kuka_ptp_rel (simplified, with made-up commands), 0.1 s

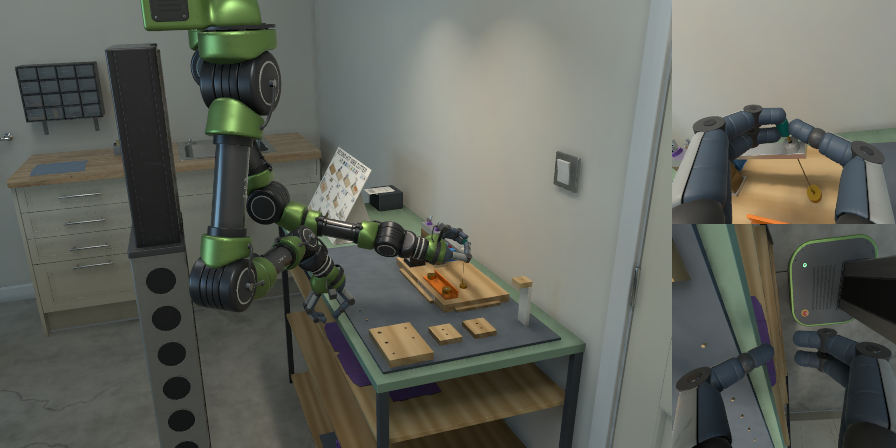R joints -54 -26 113 -34 -64 -116, 276 -43 36, 0 4 -100, -100 0 0, 19, tips 0 -18 130, 12 17 131, -12 17 131. L joints -27 10 71 -34 -9 105, 698 17 176, 96 26 -2, 23 -87 -44, 4, tips 0 13 129, 12 -7 130, -12 -10 131. Torso joints 764. Base. Camera -46 -1343 778, 24 91 -34, 96 -27 -3

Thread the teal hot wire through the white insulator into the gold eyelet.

R: GRIP(18.8)
L: PTP_REL {A1 -0.01, A2 0.04, A3 -0.20, A4 -0.47, A5 0.12, A6 0.48}
L: GRIP(0.0)
